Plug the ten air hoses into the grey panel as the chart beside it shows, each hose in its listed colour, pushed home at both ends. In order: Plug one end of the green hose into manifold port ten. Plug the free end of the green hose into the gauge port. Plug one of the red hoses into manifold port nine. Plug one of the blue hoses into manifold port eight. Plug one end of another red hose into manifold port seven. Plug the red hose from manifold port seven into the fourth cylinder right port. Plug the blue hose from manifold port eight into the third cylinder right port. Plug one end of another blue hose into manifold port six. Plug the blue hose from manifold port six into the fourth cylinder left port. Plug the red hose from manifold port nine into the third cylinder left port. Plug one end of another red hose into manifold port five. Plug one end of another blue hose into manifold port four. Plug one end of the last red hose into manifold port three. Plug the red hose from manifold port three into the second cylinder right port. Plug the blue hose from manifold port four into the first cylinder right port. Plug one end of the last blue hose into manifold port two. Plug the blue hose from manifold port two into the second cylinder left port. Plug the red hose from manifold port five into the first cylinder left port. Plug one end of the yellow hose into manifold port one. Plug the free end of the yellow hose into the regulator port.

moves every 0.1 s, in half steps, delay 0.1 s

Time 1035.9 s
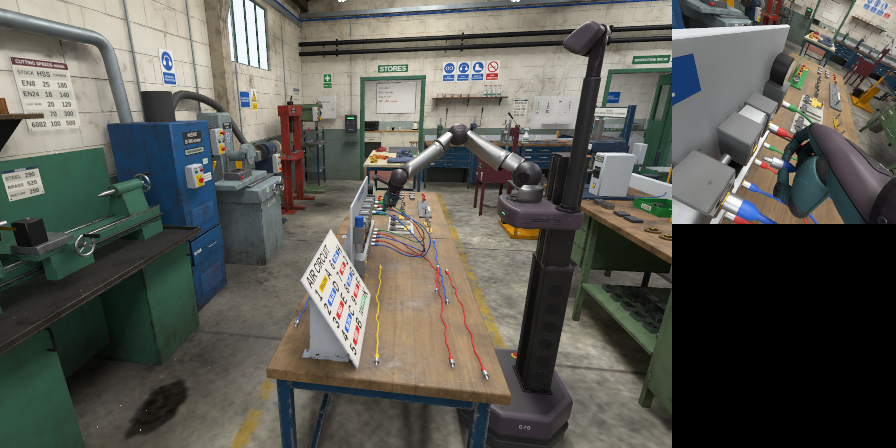C518 R556628691472596504516500599002t517534606i519556608m507545562r490543555l478542551e641535685

hold
hold
hold
hold
R500498500501506502500
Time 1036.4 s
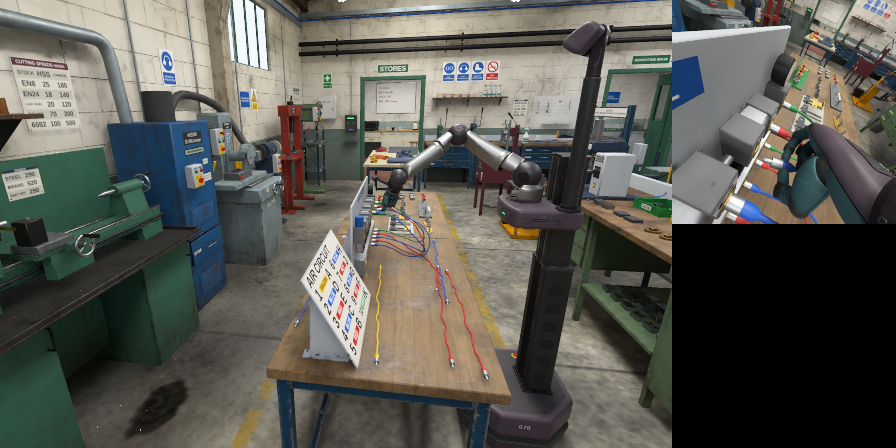C518 R556628691472596504516500599002t517534607i520557608m507546562r490544555l478542550e641535685

R496498499501512502500
R491496499501516502500
R487496498501516502500
R487496500501512502500
R488498502
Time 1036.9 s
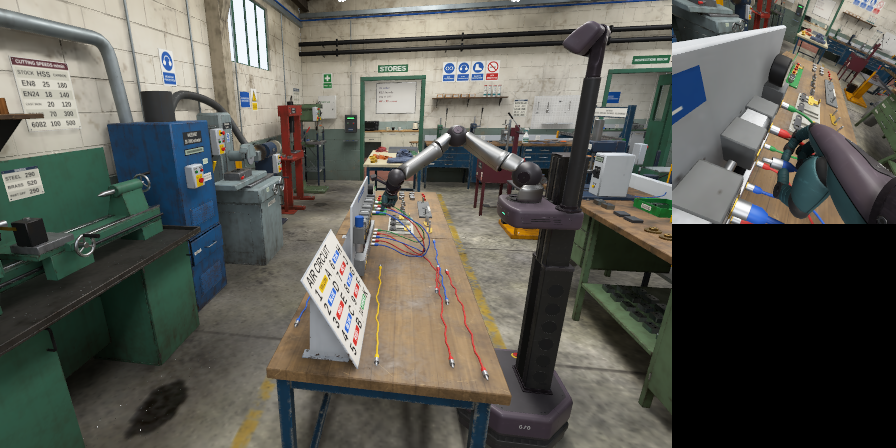C518 R554628691471596507523500597002t517534607i520557608m507546562r490544555l478542550e639536683

R490498503
R490498503
R489498499
R491498499t503513493i501487492m500499501r500499501l501500501
R493498498t503515492i501485491
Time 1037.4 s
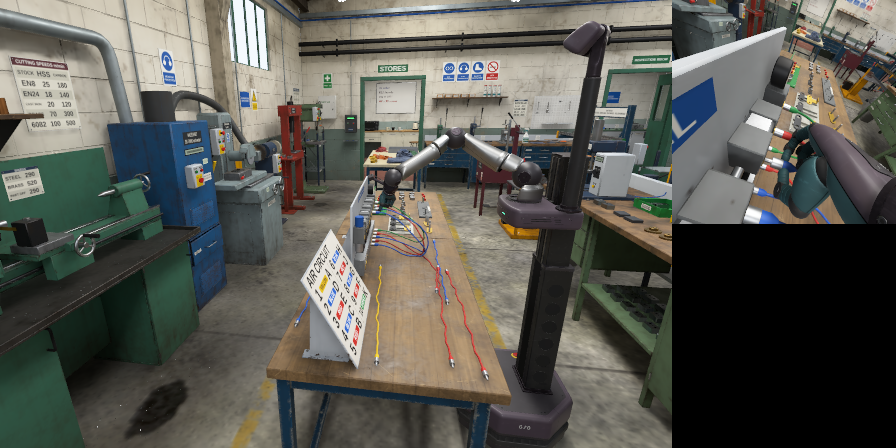C518 R552628691471595508526500596002t516534606i520557608m507546562r490544555l478542550e637538682

R495498497t504517491i502484490
Rt504519489i503482488
Rt504521487i503480486
Rt505521487
Ri505480486
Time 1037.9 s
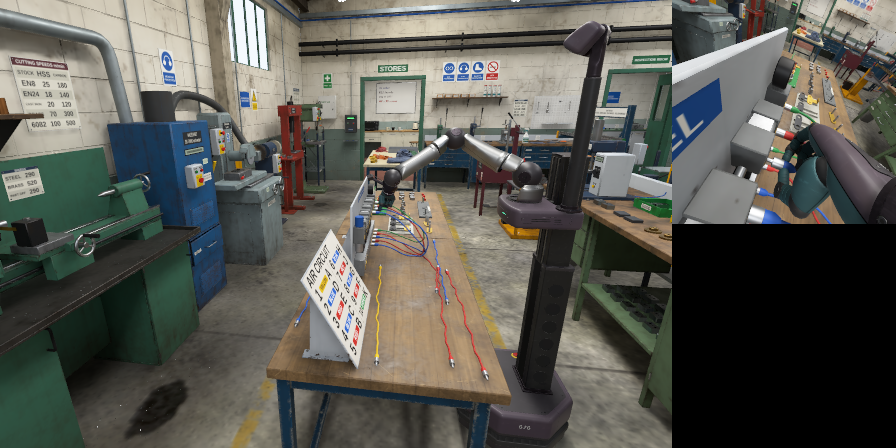C518 R551628691471595508526500597001t516534606i519557608m507545563r490543556l478542551e637539682

hold
hold
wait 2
R496498499t505524484i505478483
R492496500t506526483i506476482
R487496500i506476481
